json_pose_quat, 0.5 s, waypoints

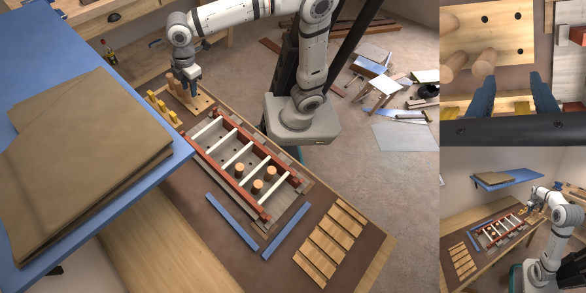R 113 -490 132, 1 -1 -100, 74 67 0, 41. Base. Camera 671 -382 683, -49 0 -87, 2 100 -1
{"arm": {"position": [0.113, -0.490, 0.132], "rotation": [0.006, 0.405, 0.914, -0.003], "gripper": 0.041}, "base": [0.000, 0.000, 0.000]}

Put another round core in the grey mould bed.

{"arm": {"position": [0.078, -0.509, 0.098], "rotation": [0.004, 0.405, 0.914, -0.006]}}
